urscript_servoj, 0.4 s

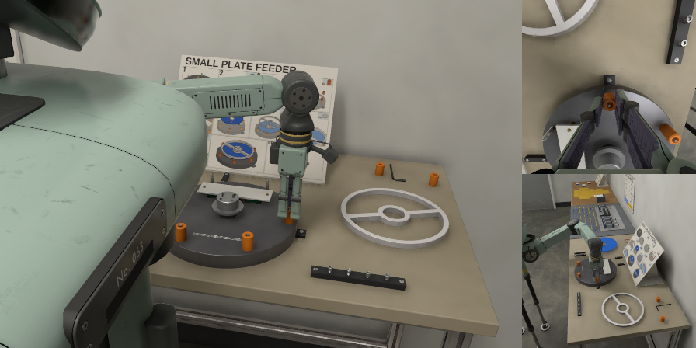R joints -25 107 81 100 72 95 13, 664 -231 68, 0 0 -100, -100 1 0, 20. Torso joints 603. Base. Camera -221 -300 589, 88 13 -45, 17 -98 4
servoj([-0.4289, 1.8616, 1.4213, 1.7413, 1.2565, 1.6616, 0.2282])
rq_move(213)
set_torso([0.603])
set_base([0.000, 0.000, 0.0000])

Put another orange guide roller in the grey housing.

rq_move(183)
